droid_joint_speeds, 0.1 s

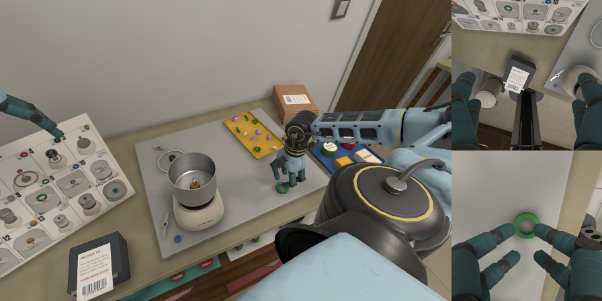R joints 85 112 -115 114 -101 62 21, 263 -507 73, 0 0 -100, -96 27 0, 20, tips 19 -21 130, 19 15 129, -19 16 129, -19 -16 129. L joints 111 -13 -105 22 -64 101 -56, 577 1 380, 0 0 -100, 0 -100 0, 112, tips 19 66 131, 19 -66 131, -19 -66 131, -19 66 131. Torso joints 817. Base. Head -46 46. Camera 109 -61 658, 48 -50 -72, -72 -69 0

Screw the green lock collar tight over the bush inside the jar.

[0.10, -0.13, -0.33, -0.13, -0.09, -0.23, 0.07, 0.79, 0.000, -0.076, 0.024, 0.000, 0.136, 0.037, 0.000, 0.133, 0.038, 0.000, -0.143, 0.038, 0.00, 0.01, 0.00, 0.02, 0.00, 0.00, 0.01, 0.00, 0.000, 0.000, 0.000, 0.000, 0.000, 0.000, 0.000, 0.000, 0.000, 0.000, 0.000, 0.000, 0.000, 0.000, 0.000, 0.00, 0.00, 0.00]
